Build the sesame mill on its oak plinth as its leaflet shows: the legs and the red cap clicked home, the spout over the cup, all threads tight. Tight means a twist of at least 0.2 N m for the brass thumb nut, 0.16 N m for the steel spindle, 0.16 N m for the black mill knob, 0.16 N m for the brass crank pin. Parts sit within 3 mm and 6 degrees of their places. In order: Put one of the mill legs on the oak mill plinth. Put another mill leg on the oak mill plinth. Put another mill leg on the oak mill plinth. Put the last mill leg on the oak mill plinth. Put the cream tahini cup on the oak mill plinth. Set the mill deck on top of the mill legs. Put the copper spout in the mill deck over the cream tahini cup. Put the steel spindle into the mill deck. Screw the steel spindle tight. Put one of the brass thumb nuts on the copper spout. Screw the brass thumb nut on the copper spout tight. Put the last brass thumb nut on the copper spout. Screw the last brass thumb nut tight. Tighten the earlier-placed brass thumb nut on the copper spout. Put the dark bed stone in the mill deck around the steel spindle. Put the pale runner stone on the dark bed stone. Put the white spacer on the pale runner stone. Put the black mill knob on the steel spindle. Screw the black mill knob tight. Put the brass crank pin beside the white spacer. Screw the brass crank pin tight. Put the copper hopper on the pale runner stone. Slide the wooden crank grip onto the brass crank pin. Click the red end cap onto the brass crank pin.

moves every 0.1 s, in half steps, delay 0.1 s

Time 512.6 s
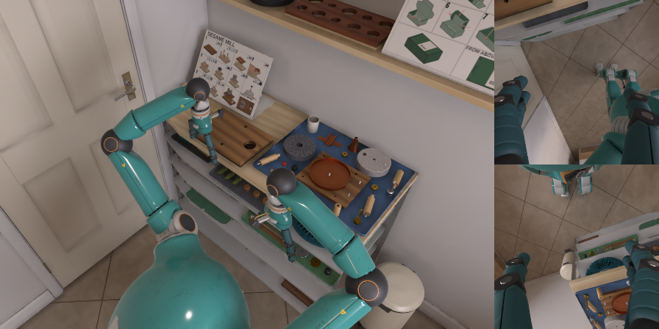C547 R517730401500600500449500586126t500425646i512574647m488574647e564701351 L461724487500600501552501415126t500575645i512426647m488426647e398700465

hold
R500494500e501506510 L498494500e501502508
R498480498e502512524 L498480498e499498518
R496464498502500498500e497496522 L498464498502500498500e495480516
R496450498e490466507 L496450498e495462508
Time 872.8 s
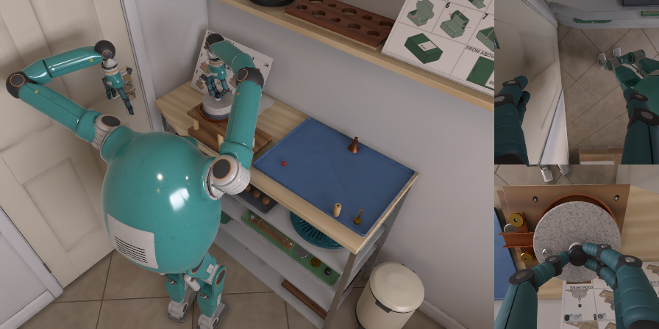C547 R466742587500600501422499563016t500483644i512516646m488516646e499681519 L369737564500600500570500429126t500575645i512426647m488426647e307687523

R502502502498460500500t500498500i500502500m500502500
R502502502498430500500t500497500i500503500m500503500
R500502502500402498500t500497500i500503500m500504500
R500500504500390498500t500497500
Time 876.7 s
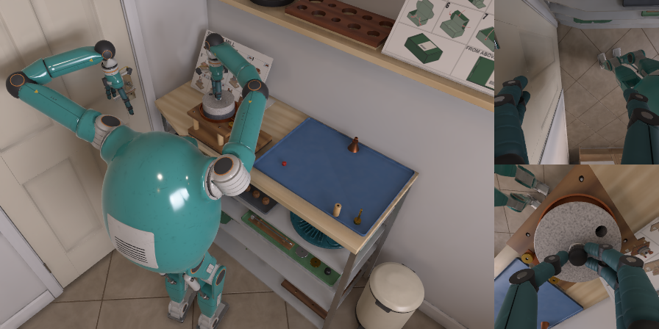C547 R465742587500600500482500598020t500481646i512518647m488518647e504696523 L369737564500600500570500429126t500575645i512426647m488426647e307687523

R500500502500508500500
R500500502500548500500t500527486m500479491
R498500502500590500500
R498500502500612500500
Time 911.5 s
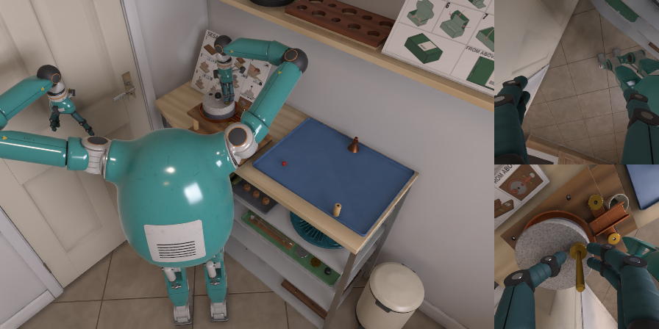C547 R475740579500600500541500409028t500477645i512522647m488522646e537675538 L333737524500600500597500476126t500575645i512426647m488426647e302687456

R498502498500390500500
R498500498500392500500e504510504
R500500498500392500500
R500500498500390500500
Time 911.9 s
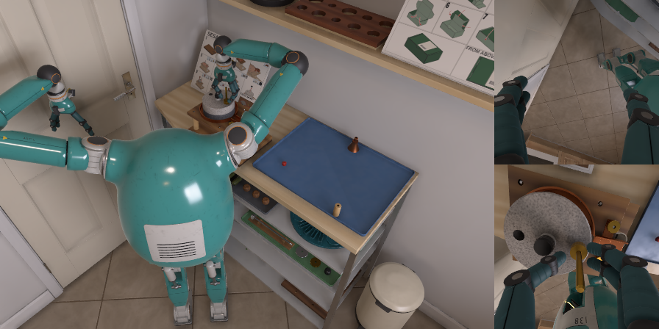C547 R474740579500600500594500467028t500477645i512522647m488522646e538678540 L333737524500600500597500476126t500575645i512426647m488426647e302687456

R500502498500390500500e506516506
R500500498500390500500
R502500498500392500500e506510502
R502500498500392500500
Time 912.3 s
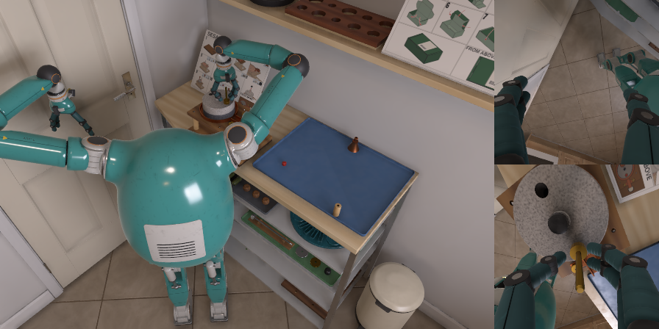C547 R474741579500600500589500545028t500477645i512522647m488522646e539681541 L333737524500600500597500476126t500575645i512426647m488426647e302687456

R502500498500392500500
R502502498500390500500e504514504
R502504500500398500500
R502512500500436500500
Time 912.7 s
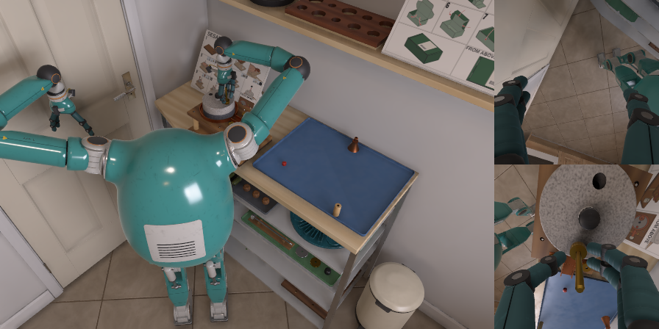C547 R475741578500600500530500596028t500477645i512522647m488522646e540684541 L333737524500600500597500476126t500575645i512426647m488426647e302687456

R500522500498476500500
R500516500
hold
hold
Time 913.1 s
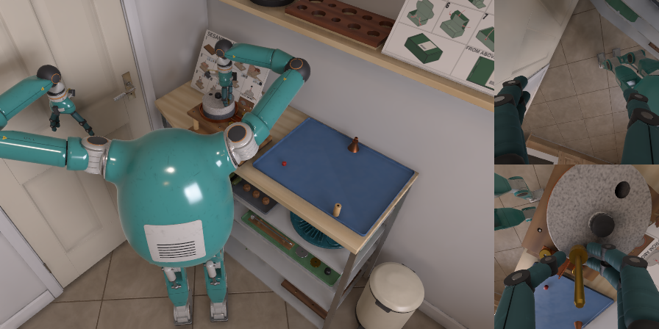C547 R475744578500600500511500599028t500477645i512522647m488522646e541686542 L333737524500600500597500476126t500575645i512426647m488426647e302687456

Rt500503500i500496500m500496500
Rt500504500i500495500
R498502502i500495500m500496500
Rt500504500i500495500m500495500
R500500500t500504500i500495500m500501500
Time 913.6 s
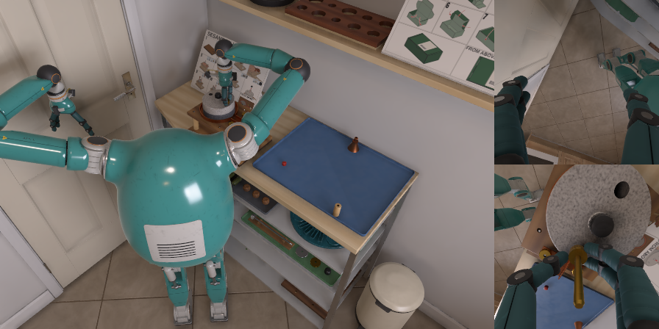C547 R475744578500600500511500599021t500480645i512518647m488519646e541686542 L333737524500600500597500476126t500575645i512426647m488426647e302687456

Rt500499500i500498500m500501500
Rt500510496i500492497m500492497
Rt500518492i500485494m500484494
R500500500500508500500t500513495i500489496m500489497
R498500500500546500500t500515494i500488495m500489496e498488496
R498500500500588500500t500517492i500486494m500487495
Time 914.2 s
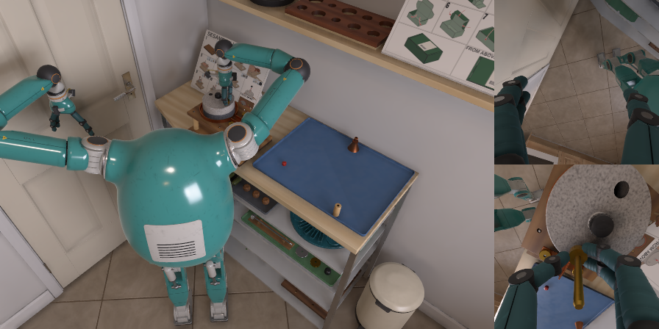C547 R475744578500600500513500599016t500482645i512515647m488517646e541686542 L333737524500600500597500476126t500575645i512426647m488426647e302687456

R498500500500608500500t500519492i500485494m500485495
R498498500500614500500t500521490i500484493m500483493
R498500500500614500500t500523489i500482492m500481492e494482494
R498500500500614500500t500525487i500480491m500478491
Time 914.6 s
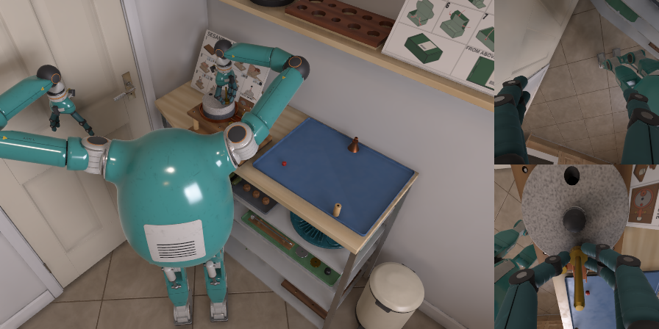C547 R474744579500600500576500565015t500483644i512514646m488517646e540684542 L333737524500600500597500476126t500575645i512426647m488426647e302687456

R498498502500614500500
R498500502500612500500
R498500500500612500500m500478490e496484494
R498498500500614500500
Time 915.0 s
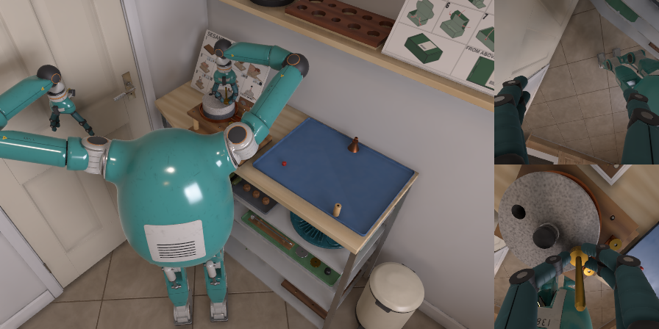C547 R475744579500600500599500488014t500484644i512514646m488517646e539681541 L333737524500600500597500476126t500575645i512426647m488426647e302687456

R498498502500614502500
R500498502502614502500e495484492
R500498502502614500500
R500498502500614500500
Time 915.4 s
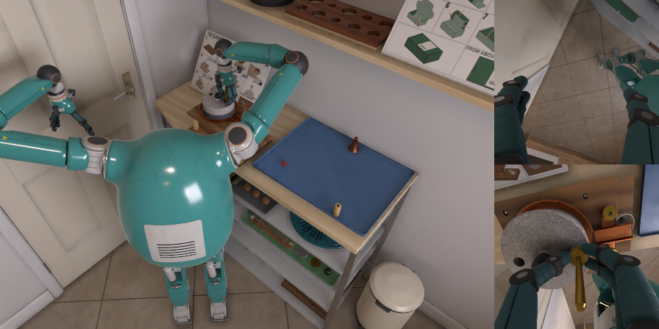C547 R475744579500600500557500418014t500484644i512514646m488517646e538677539 L333737524500600500597500476126t500575645i512426647m488426647e302687456

R500500502500612500500e494482492
R500500502500612500500
R500498502502614500500
R500498502502614500500e494484492
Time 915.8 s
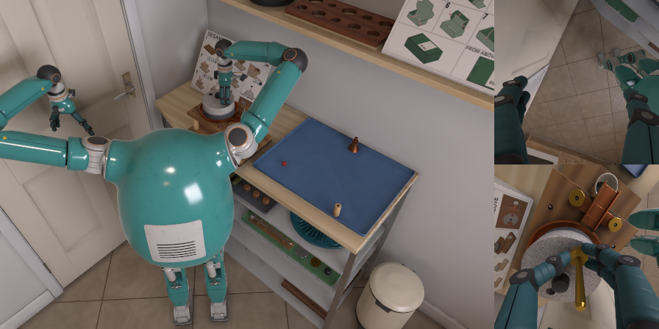C547 R475744579500600500478500402014t500484644i512514646m488517646e536674538 L333737524500600500597500476126t500575645i512426647m488426647e302687456

R500500502502614500500
R500500502500614500500e489478491
R500498502500614500500
R500498502502606500500
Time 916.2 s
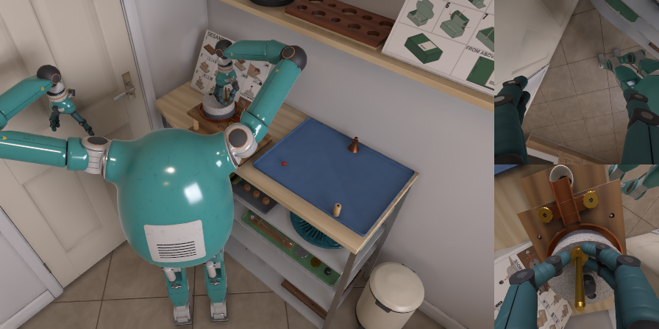C547 R476744579500600500412500452014t500484644i512514646m488517646e535670536 L333737524500600500597500476126t500575645i512426647m488426647e302687456

R500500502502566500500
R500500502500526500500
hold
hold
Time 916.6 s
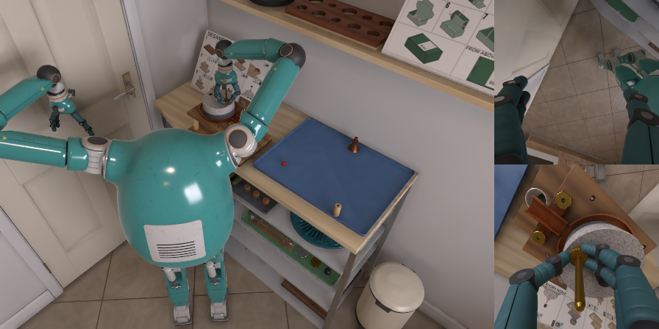C547 R476744579500600500400500501014t500484644i512514646m488517646e534668535 L333737524500600500597500476126t500575645i512426647m488426647e302687456

R500498504502494500500t500519491i500485493m500483493
R500498504502486500500t500507497i500495498m500494498
R500494504500474500500t500499500i500501500m500501500
R500488504500460500500t500498500i500502500m500502500
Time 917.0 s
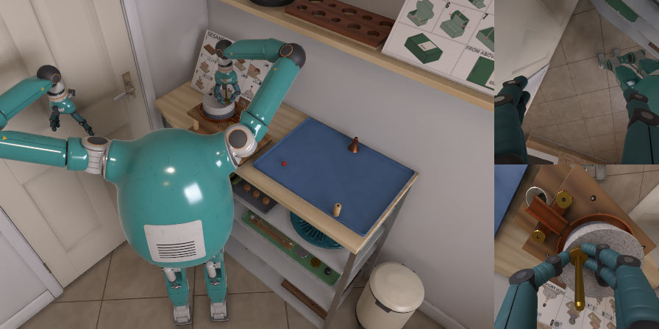C547 R476744579500600500400500497015t500483644i512515646m488517646e534668535 L333737524500600500597500476126t500575645i512426647m488426647e302687456

R498484504500430500500t500497500i500503500m500503500
R498482502500400500500e504506502
R498490502500384500500t500499500i500502500e506510504
R498496502500382500500t500498500i500504500e508514505
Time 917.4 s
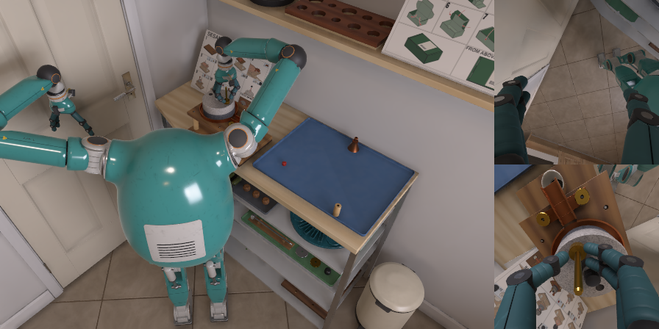C547 R476741579500600500413500450021t500480644i512518646m488520646e535670536 L333737524500600500597500476126t500575645i512426647m488426647e302687456

R498502502500382500500t500498501m500501500
R498500500500382500500
R498500498500382500500t500498501m500501500
R498500500500382500500e504512506
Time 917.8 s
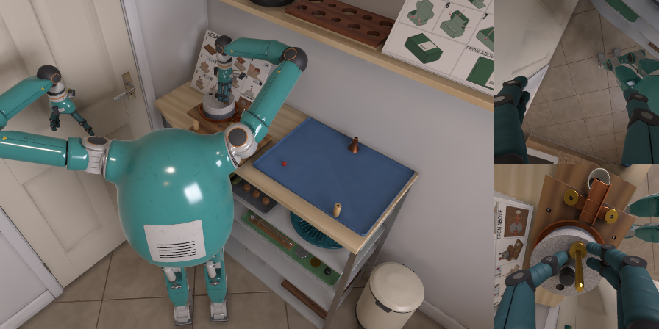C547 R475741580500600500483500401026t500478645i512521646m488521646e537674538 L333737524500600500597500476126t500575645i512426647m488426647e302687456

R498500500500382500500
R496500498502384500500
R498502498500384500500
R498500498500382500500e504510504
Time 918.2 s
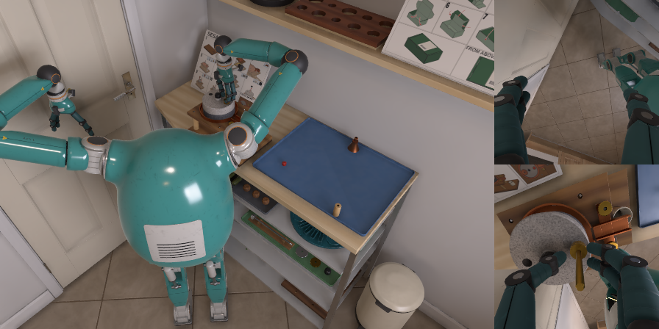C547 R474741579500600500564500423027t500477645i512522646m488522646e538677539 L333737524500600500597500476126t500575645i512426647m488426647e302687456

R500500498500382500500
R500498496500382500500
R500500496500382500500
R500500498500382500500e506512504
